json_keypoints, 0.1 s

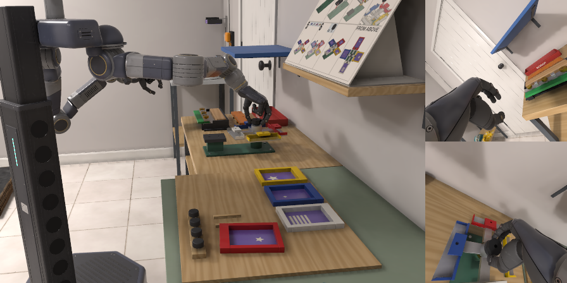R 516 -494 113, 0 0 -100, 55 -84 0, 32, tips 15 23 124, 24 71 125, 6 70 125, -10 41 57, -22 41 51. L 562 117 161, 63 -11 -77, -72 30 -63, 27, tips 15 -26 124, 24 -68 125, 6 -68 125, -10 -40 66, -22 -39 60. Base. Camera -716 -1370 517, 71 63 -31, 66 -75 -2
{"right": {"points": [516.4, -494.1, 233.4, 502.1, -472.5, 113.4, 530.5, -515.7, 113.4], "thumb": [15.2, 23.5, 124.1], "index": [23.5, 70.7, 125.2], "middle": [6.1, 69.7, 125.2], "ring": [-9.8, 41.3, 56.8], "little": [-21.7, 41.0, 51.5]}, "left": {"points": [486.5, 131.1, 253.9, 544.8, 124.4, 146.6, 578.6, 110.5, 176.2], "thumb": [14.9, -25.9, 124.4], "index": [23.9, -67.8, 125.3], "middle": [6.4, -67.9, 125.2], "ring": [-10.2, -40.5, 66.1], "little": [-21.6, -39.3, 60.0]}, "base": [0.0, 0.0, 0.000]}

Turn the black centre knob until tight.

{"right": {"points": [517.5, -495.4, 234.0, 514.3, -477.4, 114.1, 519.8, -513.3, 114.0], "thumb": [16.2, 33.1, 122.7], "index": [22.7, 66.4, 124.3], "middle": [6.1, 64.8, 123.9], "ring": [-9.9, 41.4, 56.7], "little": [-21.1, 40.5, 51.9]}, "left": {"points": [486.4, 131.0, 253.9, 544.9, 124.3, 146.8, 578.5, 110.5, 176.2], "thumb": [15.2, -25.8, 124.2], "index": [24.1, -67.6, 125.4], "middle": [6.3, -68.1, 125.3], "ring": [-10.3, -40.0, 65.9], "little": [-21.3, -38.9, 59.8]}, "base": [-0.1, -0.1, 0.000]}
